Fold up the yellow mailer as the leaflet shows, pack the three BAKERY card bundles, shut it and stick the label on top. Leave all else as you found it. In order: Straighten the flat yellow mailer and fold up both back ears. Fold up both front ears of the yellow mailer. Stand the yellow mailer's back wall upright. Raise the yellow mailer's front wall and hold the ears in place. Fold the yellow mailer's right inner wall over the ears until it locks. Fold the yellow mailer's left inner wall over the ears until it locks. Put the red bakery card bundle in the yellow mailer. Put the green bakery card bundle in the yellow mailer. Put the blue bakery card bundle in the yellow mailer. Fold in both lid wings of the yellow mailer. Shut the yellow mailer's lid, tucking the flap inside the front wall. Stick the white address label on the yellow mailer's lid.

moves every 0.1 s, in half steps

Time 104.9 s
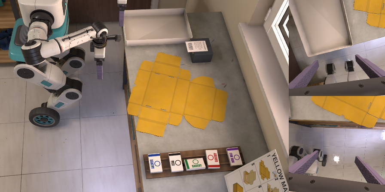C556 R475869533500600500502500400128e411799493 L498867622500600500501500400128e474816691

hold
B500500497
B499500490
B498500480
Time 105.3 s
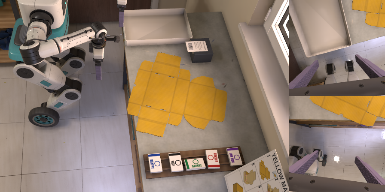C556 R473869531500600500499500400128e409799493 L498867619500600500499500400128e474816690

L499500498 B497500469
R499500498 B497500459
B496500450
R497500499 B495500443
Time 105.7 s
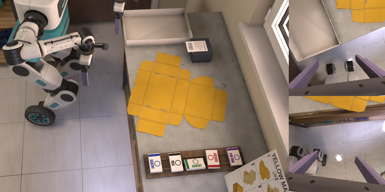C556 R458869520500600500486500401128e392799491 L495868604500600500486500401128e481816679

B494501437
L499500498 B494501431
R500500500 B494500426
B493500423
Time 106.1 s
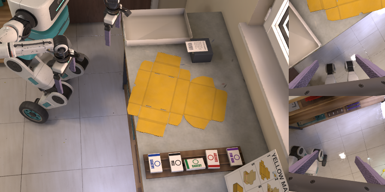C556 R436869509500600500468500405128e362800493 L488868585500600500468500405128e488816658

B493500422
B493501421
B494501422
B494501425
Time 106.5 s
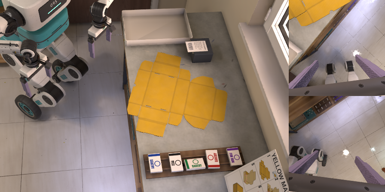C556 R401869501500600500444500417128e329800503 L471868560500600500443500418128e491816633

B494500429
B494500434
B495500440
B495500447
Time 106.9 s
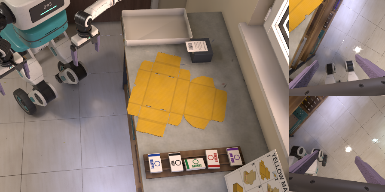C556 R374869500500600500428500430128e304800518 L455868545500600500428500430128e489816612

B496500455
B497500465
R502500499 L503500501 B498500475
B499500485
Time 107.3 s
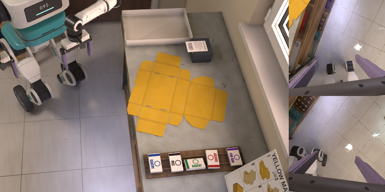C556 R361869502500600500422500437128e291800528 L446868539500600500422500438128e486816601

R503500501 B500500493
B507500492
R502500499 B518500481
B530499467
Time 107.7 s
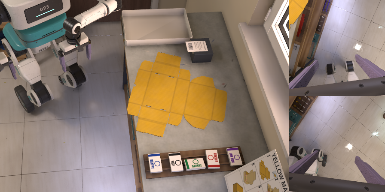C556 R360869501500600500420500440128e290799529 L445867534500600499420500440128e487816594

R498502496 B541499456
B550498446
L499500498 B556497438
B561496433
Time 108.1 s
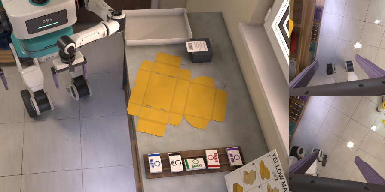C556 R350869486500600500410500456128e288799527 L440867503500600500410500456128e493816560

R498500501 B564496430
B564496430
B562496432
B557496437
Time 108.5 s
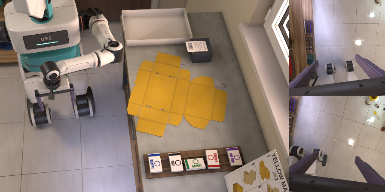C556 R336869471500600500403500476128e284800524 L428867469500600500403500476128e491816513

B550497444
B542498453
B533499464
L501500502 B521499477
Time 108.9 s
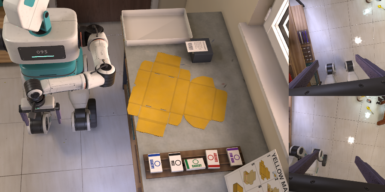C556 R326869463500600500401500489128e281800523 L417868449500600500401500489128e484816482

B509500490
R503498501 L503498503 B502500501
B501500509
B503500516
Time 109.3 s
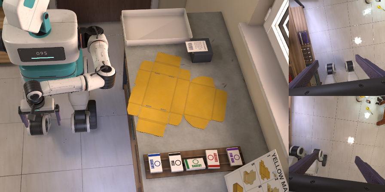C556 R327869461500600500401500488128e281799521 L418867448500600500401500488128e484816479

B505500522
B506500529
B507500536
R502500499 B509501542
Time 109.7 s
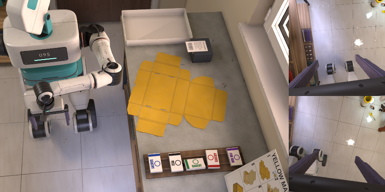C556 R337869451500600500402500478128e285799508 L429867447500600500402500479128e491816484

B510501547
B511501553
B512500559
L503500501 B513500563
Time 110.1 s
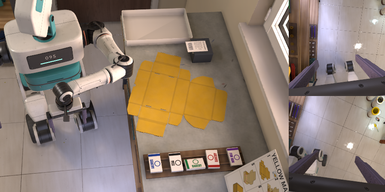C556 R357869436500600500407500462128e295799485 L448867447500600500407500462128e503816494

R501502497 B514501567
B515501571
B515501575
B515501578
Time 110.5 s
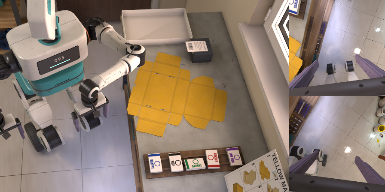C556 R387869422500600500418500443128e315799456 L473867453500600500418500443128e516816510

B516501580
B517501582
B517502583
B517502583
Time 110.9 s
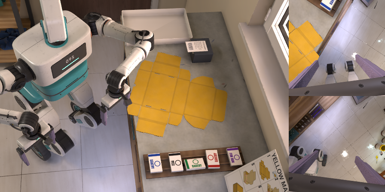C556 R423869414500600500435500424128e345799430 L499867467500600500435500424128e526816532

R501498502 B517501583
B516501582
B516501581
B516501579
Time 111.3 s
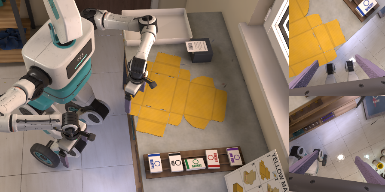C556 R460869417500600500456500410128e381798412 L520867486500600500456500410128e530816556

B516501576
B515501573
B514501570
B513501567
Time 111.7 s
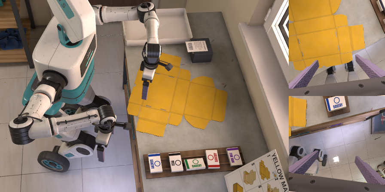C556 R492869426500600500477500403128e416798403 L535867507500600500477500403128e529816578

B513501562
B512501557
R499500498 B510500551
L499500498 B509500546
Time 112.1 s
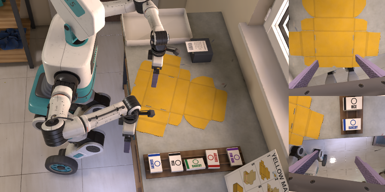C556 R514869437500600500494500400128e444799403 L543867525500600500494500400128e524816594

B508500540
B507500533
R498500501 B505500526
R497500499 B504500520
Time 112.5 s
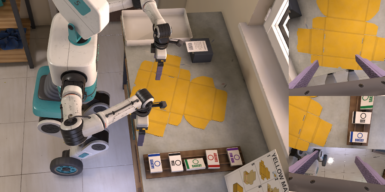C556 R525869445500600500504500400128e461799404 L546867535500600500504500400128e520816603

B503500513
L501500497 B502500506
hold
hold
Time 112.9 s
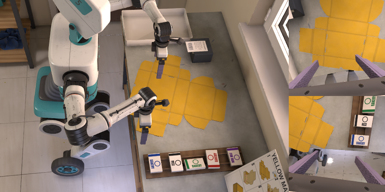C556 R527869447500600500505500400128e465799405 L546867536500600500505500400128e519816605

hold
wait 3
R501498497502500499500
R504498494505500496500
R506496493507500495500e486510493
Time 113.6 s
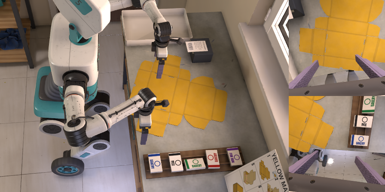C556 R527869446501600502505502400128e464801404 L546867536500600500505500400128e519816605

R506496493507500495500e484508494
R508494492508500494500e483516490
R509494492511500491500e477524486
R512494493513498490500e479528485
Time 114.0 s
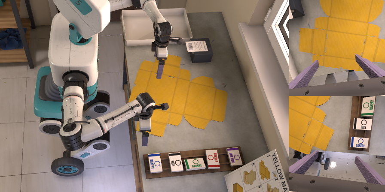C556 R529868445506599509506509401128e459804401 L546867536500600500505500400128e519816605

R513494495515496489500e479532485
R516496496516494487500e479538485
R517496499516494487500e482542484
R519494505516492487500e489546485
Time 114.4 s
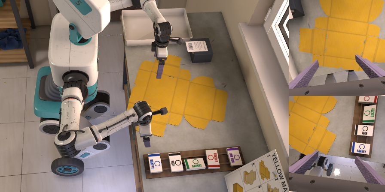C556 R532867444514597520510519402128e455813398 L546867536500600500505500400128e519816605

R524494510517488484500e492550486
R526494515519486483500e497550488
R529492522519484483500e509552490
R532490530518482481500e514554492
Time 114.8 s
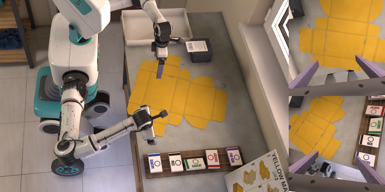C556 R538865447523590537524532408128e455824395 L546867536500600500505500400128e519816605

R535488537517480480500e521552493
R536484543515478479500e530548498
R536480550512476477500e538544501
R535480557510472478500e544536505 Le499500498
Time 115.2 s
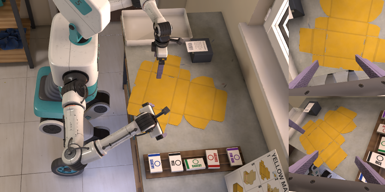C556 R546862457529580552545537418128e462835395 L546867536500600500505500400128e519816605

R532484560507470482500e553530508
R525496570503466488500e572528515
R513518573495464498500e584520523
R504530570487462501500e581508527
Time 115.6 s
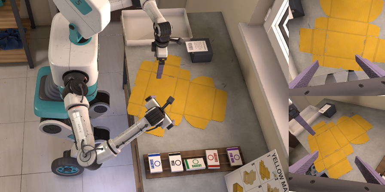C556 R550862471521577560566534433128e476841398 L546867536500600500505500400128e519816605

R500530567481462502500e587496535
R497526560477462503500e581486537
R496520552472464501500e579474543
R496516541471468499500e570468542
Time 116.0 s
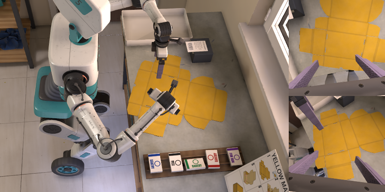C556 R550867485504587549583525450128e495838407 L546867536500600500505500400128e519816605

R498512531469470498500e558460545
R500508522468472496500e551454544
R502504514470476495500e545456544
R501500508471480497500e533456538
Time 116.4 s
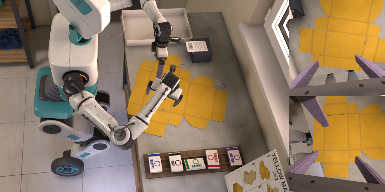C556 R550869490497596527593512465128e506829417 L546867536500600500505500400128e519816605

R503498503472484496500e530456540
R506494499474486496500e520458533
R505494496479488496500
R505494496483492496500e512474523
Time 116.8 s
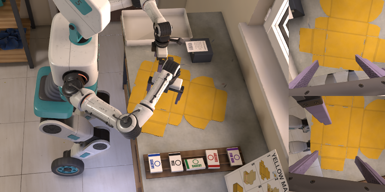C556 R551868490498600508597504474128e511820424 L546867536500600500505500400128e519816605

R505496496486494497500
R503496497490496498500
R501498497
hold
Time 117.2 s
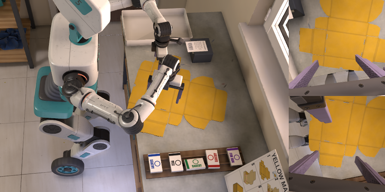C556 R551868489500600500597500477128e513818427 L546867536500600500505500400128e519816605

hold
hold
R512526497500500500460e503506501 L517512508500484500460
R527556493499500498460e504518498 L536524517500466500460
R539580490500500500460e509532501 L551534524500452500460
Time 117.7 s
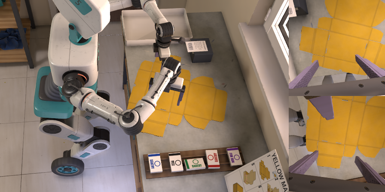C556 R554873488500600500597500477128e513819427 L550870538500600500518500402128e520817606

R545592489500500500500e513540505 L558538525500444500500
R547598489e515542509 L564540527500442500460
R545592489499500498460e513536510 L563542530500442500460
R527556493499500498460e506526504 L562540528499440498460
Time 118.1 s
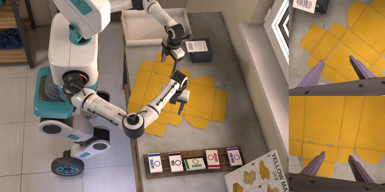C556 R564894486499600500597501477074e516828429 L563879544499600500558500418080e521821605

R510518498499500498460e499508498 L562542528499440498460
R500500500501500497460 L562542528502442499460
R500498500499500498466 L559546527502442499460
R500498500500500500500 L548552521499442498500
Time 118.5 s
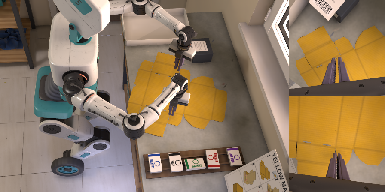C556 R565896486500600499597499477000e516829429 L577888551499600500588501452000e522826601

R500502500 L535560516499446498500
R500524500 L519560509501466497500
R500546500 L505556502
R500544500 L500544500
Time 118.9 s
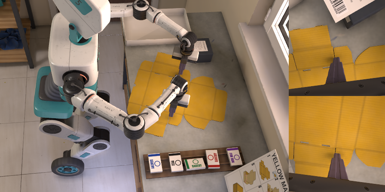C556 R565901486500600500597500477000e516831429 L581901553500600500597500477000e523833600

R503530501500498500500 L500530500500500500500
R516516502500492500500 L496516506500492500500
R532512504500482500500 L489514511500482500500
R549514508500474500500 L482514519499474503500
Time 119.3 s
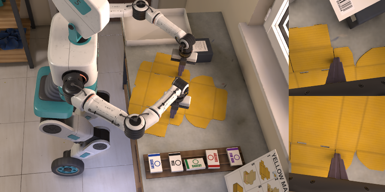C556 R568904486500600500599500484000e518833431 L581904554501600500599499484000e522834602

R557514511500470500500 L476514521499470503500
R552514510500472500500 L478514520502472504500
R541510511499478498500 L480512515502478504500
R524496505499486498500 L487498510502488504500
